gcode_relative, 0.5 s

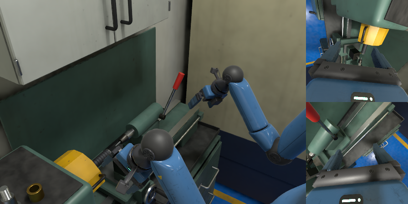R 543 -314 1186, 55 -12 -83, -52 -83 -22, 94. L 557 215 1231, 59 0 -81, 81 1 59, 94. Camera 176 603 1825, 47 -70 -54, -83 -55 -1

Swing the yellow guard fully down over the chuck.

M2
